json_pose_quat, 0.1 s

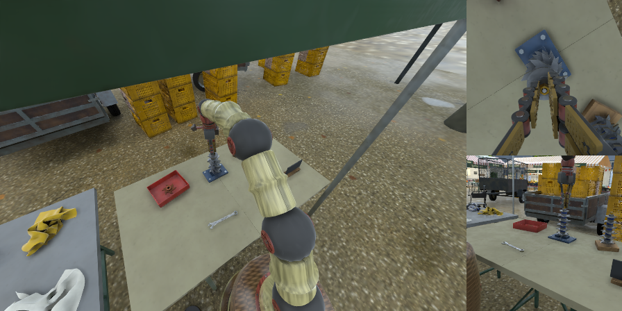R 741 125 213, 1 0 -100, 98 -19 1, 12. Base. Camera 59 174 859, 68 -18 -71, -25 -97 0
{"arm": {"position": [0.741, 0.125, 0.213], "rotation": [0.001, 0.771, 0.636, 0.003], "gripper": 0.012}, "base": [0.000, 0.000, 0.000]}

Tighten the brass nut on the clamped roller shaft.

{"arm": {"position": [0.742, 0.124, 0.214], "rotation": [-0.001, 0.897, 0.441, 0.004], "gripper": 0.000}}
